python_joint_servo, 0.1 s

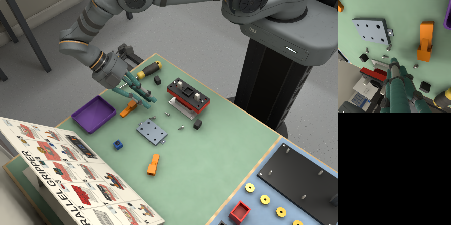R joints 19 18 75 61 -18 101 -113, 482 -173 44, -35 57 -75, 47 -58 -66, 18. Torso joints 748. Base. Camera 840 297 809, -40 -42 -82, -69 72 -3
arm.servo_j([0.340, 0.313, 1.306, 1.063, -0.306, 1.771, -1.965])
arm.gripper.move(0.018)
torso.move(0.748)
base.move(0.000, 0.000, 0.000)

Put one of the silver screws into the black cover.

arm.servo_j([0.401, 0.138, 1.368, 0.873, -0.501, 1.920, -2.090])
arm.gripper.move(0.021)
